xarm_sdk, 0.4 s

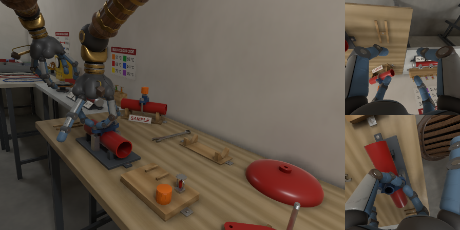R 488 42 976, -1 0 -100, -48 88 0, 11, tips 0 -15 162, 142 0 161, 0 15 162, -142 0 161. L 500 406 1086, 39 15 -91, -70 69 -19, 110, tips 0 65 179, 64 0 179, 0 -65 179, -65 0 178. Base. Camera 199 -593 1238, 69 67 -29, 71 -69 9
right.set_servo_cartesian([488.4, 42.3, 975.6, 180.0, -0.4, -151.4])
right.set_gripper_position(48)
right.move_thumb(0.0, -15.2, 162.0)
right.move_index(141.8, 0.1, 161.1)
right.move_middle(-0.4, 15.4, 161.7)
right.move_ring(-141.7, -0.1, 161.2)
left.set_servo_cartesian([499.6, 405.9, 1086.3, -168.1, 21.9, -129.9])
left.set_gripper_position(477)
left.move_thumb(0.0, 64.6, 178.8)
left.move_index(64.4, 0.2, 178.6)
left.move_middle(0.0, -64.6, 178.6)
left.move_ring(-64.6, 0.3, 178.5)
base.move(0.0, 0.0, 0.0)

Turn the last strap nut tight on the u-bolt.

right.set_servo_cartesian([489.1, 44.1, 975.5, 180.4, -0.1, -200.7])
right.set_gripper_position(0)
right.move_thumb(0.0, -10.0, 159.3)
right.move_index(130.8, 0.1, 169.5)
right.move_middle(0.5, 8.4, 157.9)
right.move_ring(-132.0, 0.0, 168.4)
left.set_servo_cartesian([499.5, 405.5, 1086.6, -168.2, 22.0, -129.9])
left.set_gripper_position(479)
left.move_thumb(0.0, 64.4, 178.7)
left.move_index(64.5, 0.2, 178.6)
left.move_middle(0.0, -64.9, 178.6)
left.move_ring(-64.9, 0.3, 178.5)
base.move(-0.2, 0.0, 0.0)
